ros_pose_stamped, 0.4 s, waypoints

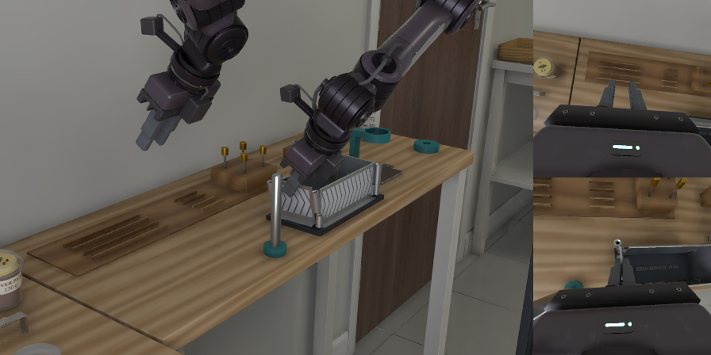R 337 94 71, 55 -16 -82, 1 -98 19, 2. L 444 307 184, 57 3 -82, 5 -100 0, 24. Base. Camera -309 1037 503, 56 -75 -34, -80 -60 2
right_pose: {position: {x: 0.3365, y: 0.0945, z: 0.0712}, orientation: {x: 0.954, y: 0.031, z: 0.283, w: 0.093}}
right_gripper: {position: 0.0023}
left_pose: {position: {x: 0.4437, y: 0.3070, z: 0.1838}, orientation: {x: -0.954, y: -0.021, z: -0.300, w: 0.009}}
left_gripper: {position: 0.0243}
base: {forward: 0.0000, left: 0.0000, turn_left: 0.000}

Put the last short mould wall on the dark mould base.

right_pose: {position: {x: 0.3334, y: 0.0961, z: 0.0691}, orientation: {x: 0.947, y: 0.032, z: 0.306, w: 0.089}}
right_gripper: {position: 0.0002}
left_pose: {position: {x: 0.4442, y: 0.3074, z: 0.1838}, orientation: {x: -0.954, y: -0.021, z: -0.300, w: 0.009}}
base: {forward: -0.0004, left: 0.0001, turn_left: 0.000}
